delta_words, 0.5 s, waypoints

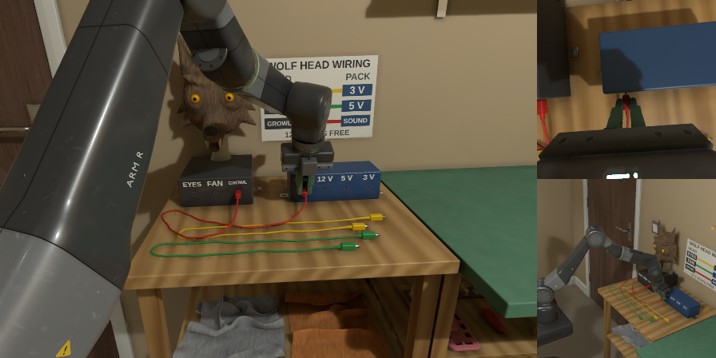R 76 300 746, -1 93 36, 100 0 4, 12. Camera 347, -1 34 94, 100 3 0

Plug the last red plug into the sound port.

R left 1 down 1 away 11 tipaway 1 close 12
